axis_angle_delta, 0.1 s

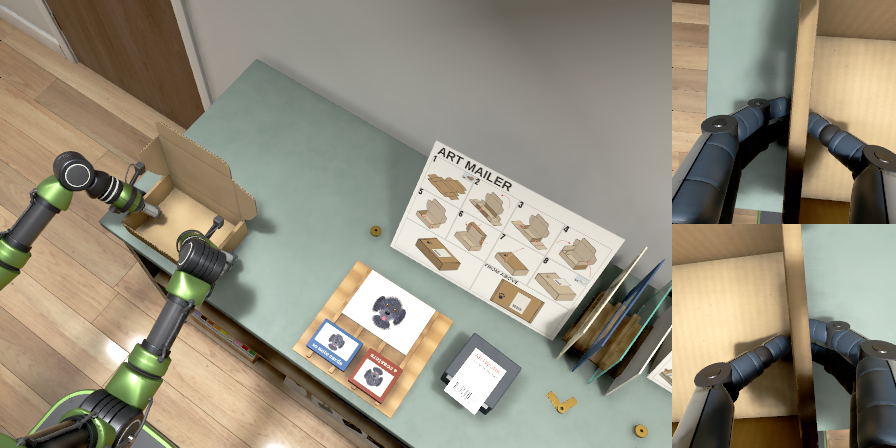R 643 -89 825, 38 0 -93, 0 -100 0, 10, tips 0 -3 142, 12 24 146, -12 24 146. L 645 139 822, 38 5 -93, 0 -100 -6, 10, tips 0 25 143, 12 -3 146, -12 -2 146. Base. Camera 306 -663 2207, 36 26 -90, 58 -82 0

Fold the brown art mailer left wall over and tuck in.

right position: 0.0 0.0 0.0; rotation: 0.94 0.32 0.09 0.1; gripper: 3.4; thumb: 0.0 -2.0 0.3; index: 0.0 1.2 0.0; middle: 0.0 1.2 0.0
left position: 0.0 0.0 0.0; rotation: -0.93 0.34 -0.13 0.1; gripper: 3.4; thumb: 0.0 1.3 0.2; index: 0.0 -2.0 0.0; middle: 0.0 -1.9 0.0
base: 0.0 0.0 0.0
